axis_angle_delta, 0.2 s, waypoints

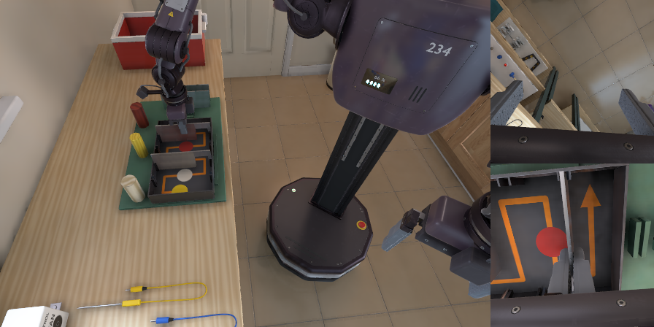R 297 -496 889, 0 0 -100, -79 -61 0, 3. L 451 149 1107, 0 0 -100, 0 100 0, 110. Base. Camera 690 -22 1500, -50 -31 -80, -54 84 1

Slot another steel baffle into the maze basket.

right position: 0.1 0.0 -0.1; rotation: 0.80 -0.60 0.03 0.3; gripper: 1.8
left position: 0.0 0.0 0.0; rotation: -0.78 -0.62 0.03 0.1
base: 0.0 0.0 0.0
